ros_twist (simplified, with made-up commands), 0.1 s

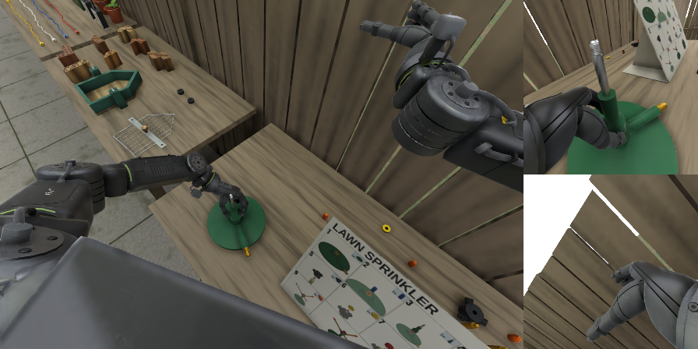R 568 -33 600, 68 73 1, 73 -68 5, 81, tips 13 -10 103, 18 89 104, 3 90 105, -11 90 102, -24 88 86. L 393 211 66, -43 -27 -86, -52 85 0, 31, tips 13 -17 104, 20 -60 105, 5 -61 104, -8 -35 47, -18 -35 43. Base. Camera 120 23 769, 52 18 -83, 33 -94 0

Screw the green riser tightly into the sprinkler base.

right_twist: {linear: {x: 0.000, y: 0.000, z: 0.000}, angular: {x: 0.00, y: 0.00, z: 0.00}}
right_gripper: {position: 0.081}
right_thumb: {thumb_x: 0.000, thumb_y: 0.000, thumb_z: 0.000}
right_index: {index_x: 0.000, index_y: 0.000, index_z: 0.000}
right_middle: {middle_x: 0.000, middle_y: 0.000, middle_z: 0.000}
right_ring: {ring_x: 0.000, ring_y: 0.000, ring_z: 0.000}
right_little: {little_x: 0.000, little_y: 0.000, little_z: 0.000}
left_twist: {linear: {x: -0.001, y: -0.002, z: -0.003}, angular: {x: -0.04, y: 0.00, z: -1.86}}
left_gripper: {position: 0.017}
left_thumb: {thumb_x: -0.008, thumb_y: 0.033, thumb_z: 0.002}
left_index: {index_x: 0.000, index_y: 0.000, index_z: 0.000}
left_middle: {middle_x: 0.002, middle_y: -0.011, middle_z: 0.008}
left_ring: {ring_x: 0.000, ring_y: 0.000, ring_z: 0.000}
left_little: {little_x: 0.000, little_y: 0.000, little_z: 0.000}
cmd_vel: {linear: {x: 0.000, y: 0.000}, angular: {z: 0.00}}
